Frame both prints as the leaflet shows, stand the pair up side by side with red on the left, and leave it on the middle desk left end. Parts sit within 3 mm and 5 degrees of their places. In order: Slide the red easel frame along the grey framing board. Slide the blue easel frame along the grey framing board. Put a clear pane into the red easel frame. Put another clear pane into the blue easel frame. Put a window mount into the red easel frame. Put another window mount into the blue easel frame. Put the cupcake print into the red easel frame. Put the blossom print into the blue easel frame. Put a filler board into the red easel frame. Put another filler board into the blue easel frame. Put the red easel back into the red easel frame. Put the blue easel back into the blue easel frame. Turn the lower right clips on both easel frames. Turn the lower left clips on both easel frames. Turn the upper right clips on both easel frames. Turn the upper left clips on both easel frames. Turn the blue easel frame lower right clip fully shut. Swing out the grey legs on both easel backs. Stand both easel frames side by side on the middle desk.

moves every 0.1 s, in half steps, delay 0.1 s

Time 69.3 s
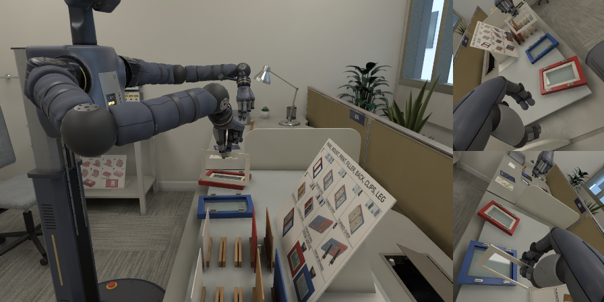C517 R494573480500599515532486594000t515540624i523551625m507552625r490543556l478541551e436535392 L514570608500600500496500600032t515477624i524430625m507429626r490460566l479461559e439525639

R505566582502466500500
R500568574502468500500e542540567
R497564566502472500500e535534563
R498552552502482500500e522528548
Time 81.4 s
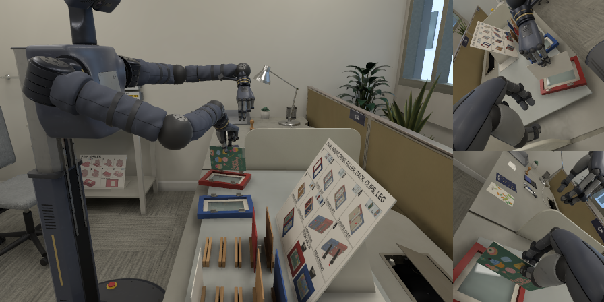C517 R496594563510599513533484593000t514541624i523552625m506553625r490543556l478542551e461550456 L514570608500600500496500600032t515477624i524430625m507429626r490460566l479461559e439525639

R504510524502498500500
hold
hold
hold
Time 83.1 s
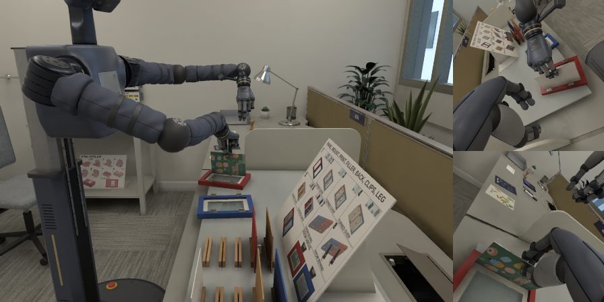C517 R496602570510598519534479592000t514541624i524552626m506553625r490543556l478542551e459554463 L514570608500600500496500600032t515477624i524430625m507429626r490460566l479461559e439525639

R502506500t499500500i499500500m499500500
R500502500t500499500i499501500m500501500
R500498496t500497500i499504500m500503500
R497494490t501487500i500513500m500512500r500499502l501498502
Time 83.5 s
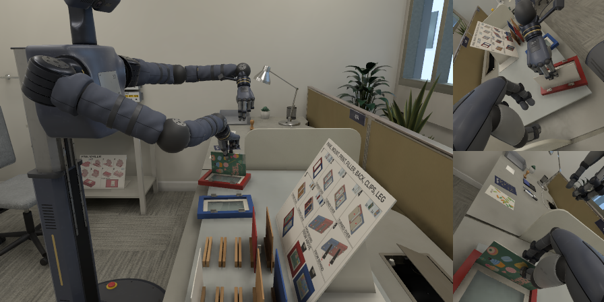C517 R497603570509598520534479591000t514539624i523554626m506555625r490543556l478542551e459555463 L514570608500600500496500600032t515477624i524430625m507429626r490460566l479461559e439525639

R495494482500498500500t501495500i501504500m500503500r500498506l501497503
R489504467t501490500i501509500m500509500r500499505l500498505
R484518455500498502500t500498500i500503500m500502500r500499503l500499504
R482532451t500491500i500510500m500510500r500500502
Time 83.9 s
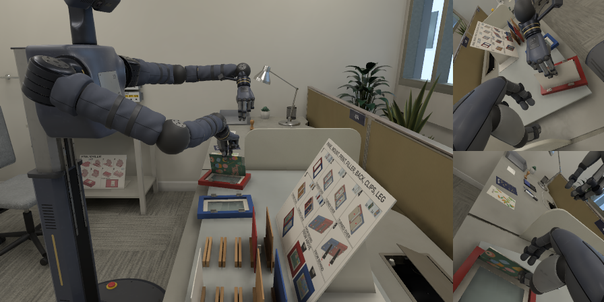C517 R496603566509598520533479592016t515531624i524562626m506562625r490541561l479539554e459555458 L514570608500600500496500600032t515477624i524430625m507429626r490460566l479461559e439525639

R482540457500498502500t500498500i500503500m500503500r500500502l501500502e491516459
R485546465t500491500i500508500m500509500r500500502
R490548473t500498500i500502500m500502500r500500502l500500502
R493542483t500492500i500508500m500508500r500500502l500500502
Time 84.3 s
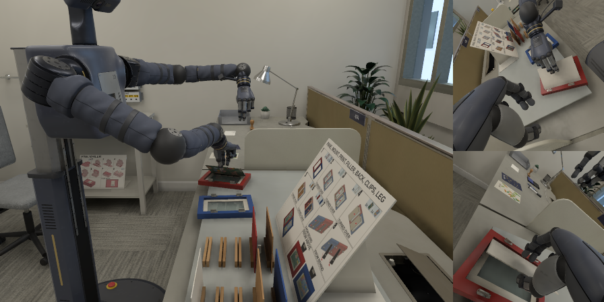C517 R492611557507598520533479592030t515524624i524569626m506569625r490541563l479539557e456559450 L514570608500600500496500600032t515477624i524430625m507429626r490460566l479461559e439525639

R495532488t500498500i500502500m500502500r500500502
R495520488t500493500i500507500m500507500
R497508488r500499501
R502502500
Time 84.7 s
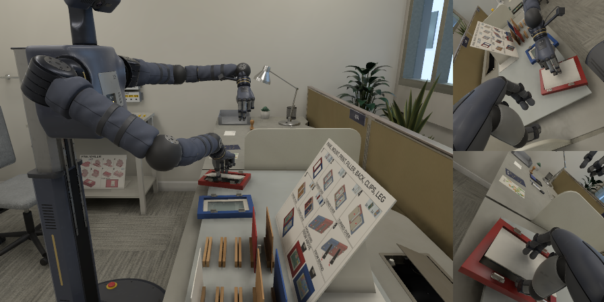C517 R491618553507598520533479592042t515519624i524575626m506576625r490541565l479539559e454562447 L514570608500600500496500600032t515477624i524430625m507429626r490460566l479461559e439525639

R505502514t500496500
R506504520t500496500
R508502519t500499500
R505488514
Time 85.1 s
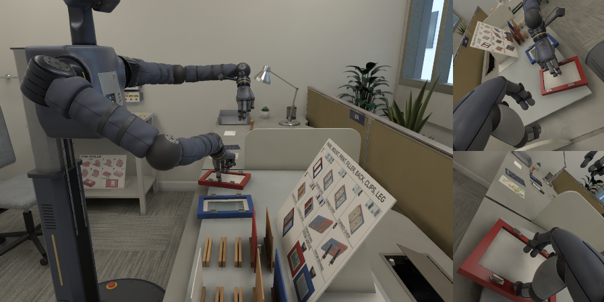C517 R492618555507598519533479592052t515512624i524579626m506580625r490540566l479539559e455562449 L514570607500600500496500600032t515477624i524430625m507429626r490460566l479461559e439525639

R502476506
R500478502t500502500
hold
hold
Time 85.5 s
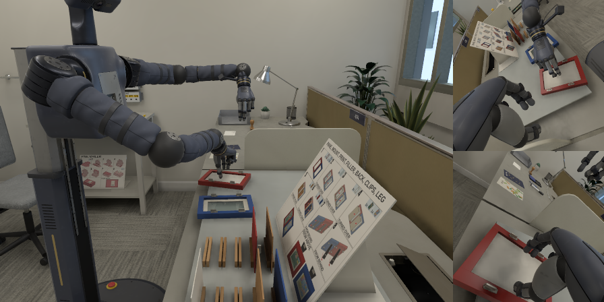C517 R492615557507598519533479592051t515513624i524579626m506580625r490540566l479539559e455561450 L514570608500600500496500600032t515477624i524430625m507429626r490460566l479461559e439525639

hold
R498496474500506500500t500501500i500499500m500499500
R495492444498512500500
R493488414498518502500t500506499i500497499m500497499
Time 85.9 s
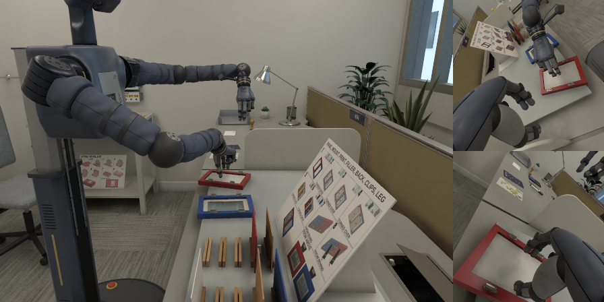C517 R492614555508598519534479592050t515514624i524579626m506579625r490540566l479539559e455561449 L514570608500600500496500600032t515477624i524430625m507429626r490460566l479461559e439525639

R490486400500522502500t500503500m500498500e473506410
R489486393498524500500t500505500i500496500m500497500
R489488393498522502500t500501500i500499500
R489488395498522502500t500505500i500498500m500498500
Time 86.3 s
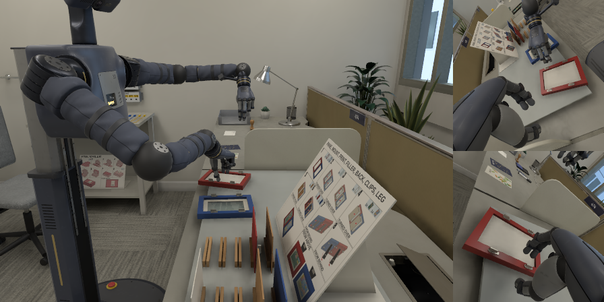C517 R491612538510598518546480587044t515518624i524576625m506577625r490540566l479539559e449563430 L514570608500600500496500600032t515477624i524430625m507429626r490460566l479461559e439525639

R489486393498524502500t500501500i500499500m500498500
R489486393498524502500t500505500i500497500m500497500
R491486390498524502500t500499500i500499500m500498500
R491486392498522502500t500505500i500498500m500498500e448476424
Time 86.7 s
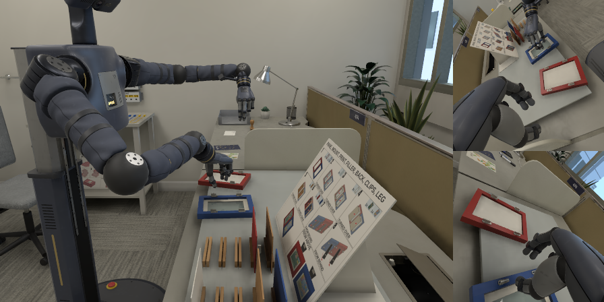C517 R489609512511598514562482576038t515521624i524574625m506574625r490540566l479539559e438563412 L514570608500600500496500600032t515477624i524430625m507429626r490460566l479461559e439525639

R491486392496522502500t500499500i500500501m501500500e446470426
R491486392498524502500t500504500i500498500m500498500e442468431
R489486393498524502500t500499500i500499500m501500500
R489486393498524502500t500504499i500497499m500498499
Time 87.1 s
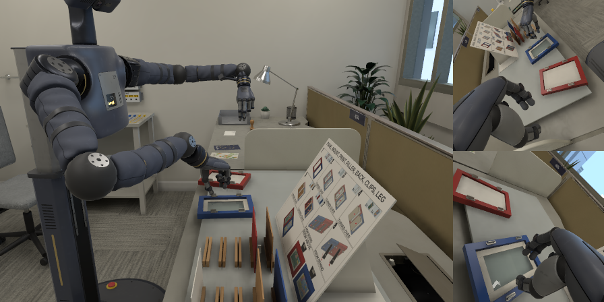C517 R487605489513599511575483564034t515523624i524573626m507573625r490540566l479539559e426557396 L514570608500600500496500600032t515477624i524430625m507429626r490460566l479461559e439525639

R491486392498524502500t500499500i500499500m499500500
R491488392498524502500t500504500i500497500m499498500
R491486392498522502500t500500501m500498501
R491486392498522502500t500503500m500498500
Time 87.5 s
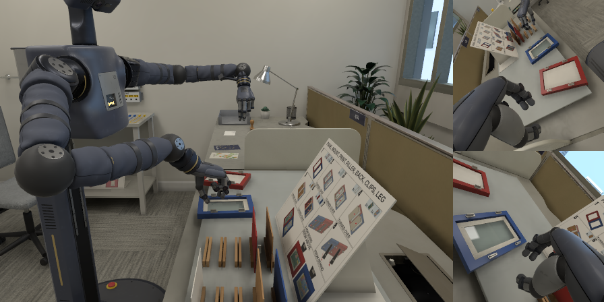C517 R485603465513599508585485550031t515525624i524570625m506571625r490540566l479539559e412549384 L514570608500600500496500600032t515477624i524430625m507429626r490460566l479461559e439525639

R489486391498524502500t500509498i500495499m500495499r500500498l500501498
R489486393500524502500t500502500i500499500m500499500r499500500l501500500
R491486392500524502500t500506499i500497499m500497499r500500499l500500499
R491486390498524502500t500498500i500501500m501500500r500500501l500500501
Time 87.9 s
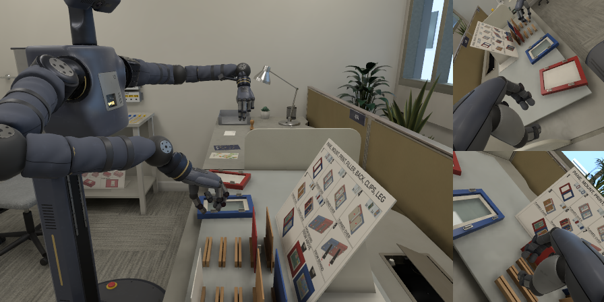C517 R483599442513599505593486535020t515531623i524566625m506567625r490540565l479539558e398538376 L514570608500600500496500600032t515477624i524430625m507429626r490460566l479461559e439525639

R491488390498524502500t500505499i500497499m500497499r500500499l500500499
R491486390498524502500t500498501i500501501m500500501r500500501l500500501
R491486392500524502500t500505499i500498500m500498500r500500499l501500499
R491488392500524502500t500497501i500502501m500501501r500500501l500500501
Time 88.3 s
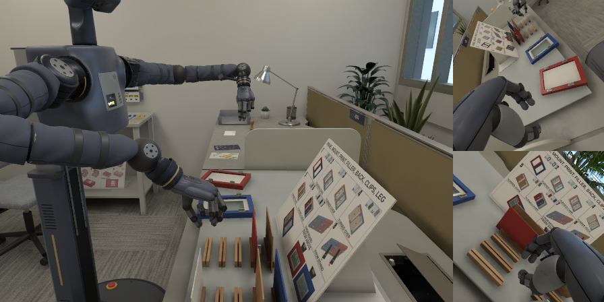C517 R481597419512599502598488518018t515533623i524565625m506566624r490540565l478539558e387527373 L514570608500600500496500600032t515477624i524430625m507429626r490460566l479461559e439525639

R491492392500522502500t500505499i500498499m500497499r500500499l501500500
R491500396498522502500t500497501i500498500m500498500r500500501l500500501
R492506406498520502500t500502500i500498500
R494510426500514502500t500497501m500499501
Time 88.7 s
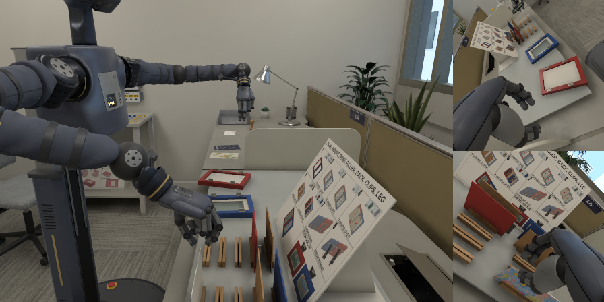C517 R480595396511599500599489502015t515534623i524564625m506564624r490540565l479539559e379519373 L514570608500600500496500600032t515477624i524430625m507429626r490460566l479461559e439525639

R496512446t500503500m500499500
R498508472t501511497i499496499m500495498r500500498l500500498
R499502490t500498500i500499500m500499500r500500501l501500500
Rr500500501
